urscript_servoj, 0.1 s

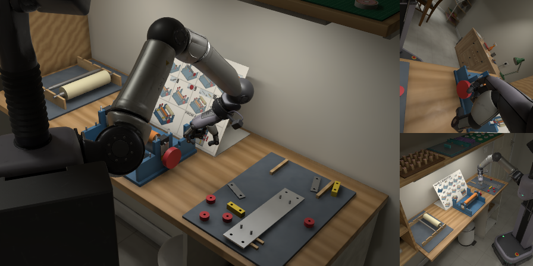R joints 140 28 -56 95 -131 77 23, 319 -434 990, 2 1 -100, 40 92 1, 22, tips 13 15 91, 14 63 91, 5 37 62, -8 34 55. Torso joints 816. Base. Camera -782 -38 1779, 79 -28 -54, -32 -95 2
servoj([2.4443, 0.4910, -0.9721, 1.6594, -2.2797, 1.3455, 0.4071])
rq_move(185)
set_thumb([0.013, 0.015, 0.091])
set_index([0.014, 0.063, 0.091])
set_middle([0.005, 0.037, 0.062])
set_ring([-0.008, 0.034, 0.055])
set_torso([0.816])
set_base([0.000, 0.000, 0.0000])

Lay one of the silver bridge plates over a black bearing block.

servoj([2.3678, 0.6512, -1.0031, 1.4298, -2.5254, 1.4976, 0.1538])
rq_move(233)
set_thumb([0.014, 0.029, 0.087])
set_index([0.016, 0.049, 0.086])
set_middle([0.005, 0.037, 0.059])
set_ring([-0.008, 0.034, 0.053])
